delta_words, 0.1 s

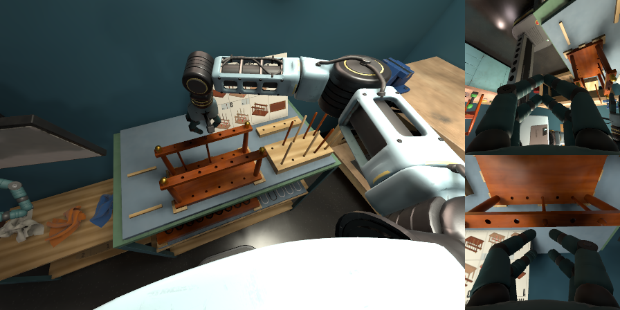R -95 432 403, -11 97 22, -94 -2 -35, 18, tips 19 -17 131, 19 18 131, -19 17 131, -19 -17 131. L -447 370 104, 59 79 -14, 24 0 97, 0, tips 19 8 130, 19 -5 130, -19 -7 130, -19 6 131. Base. Head -16 57. Camera 1473, 0 84 55, 100 0 0

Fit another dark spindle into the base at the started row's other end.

R right 40 up 33 away 9 cw 2 close 1i500500500m500500500r500501500 L right 0 tipaway 0t500498499i500504499m500503498r500497498 B500500500
